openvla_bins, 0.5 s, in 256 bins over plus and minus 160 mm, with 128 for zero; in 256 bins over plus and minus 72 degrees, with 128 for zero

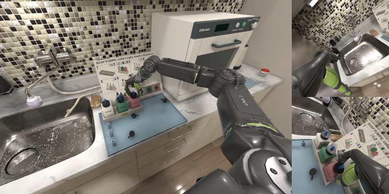R -69 -17 668, 1 77 64, -90 -27 34, 44, tips 15 17 124, 24 76 125, 6 77 125, -10 41 60, -21 39 55. L -532 90 104, 0 75 66, 47 58 -67, 96, tips 15 12 123, 21 -106 124, 4 -106 125, -13 -107 122, -28 -104 102. Base. Head -28 41. Camera 1405, 0 -75 -66

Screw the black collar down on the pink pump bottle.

129 126 129 128 60 72 88 128 133 128 128 125 128 128 123 128 128 127 132 128 128 131 128 128 128 128 128 128 255 128 128 128 128 128 128 128 128 128 128 128 128 128 128 128 128 128 128 128 128
